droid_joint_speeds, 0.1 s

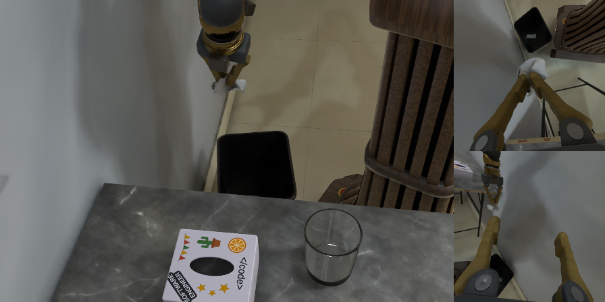R joints 103 49 37 134 -67 32 125, 375 -52 1023, 40 89 -23, 91 -35 24, 100. L joints 112 -2 -22 126 121 -44 -21, 347 288 849, 22 -26 -94, -93 -35 -12, 1. Torso joints 463. Camera -148 903 1462, 44 -53 -72, -81 -58 -7

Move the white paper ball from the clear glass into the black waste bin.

[0.00, -0.01, 0.00, 0.00, 0.01, 0.00, -0.01, 0.00, -0.30, -0.09, 0.44, -0.52, 0.35, 0.24, 0.47, 1.00, 0.000]
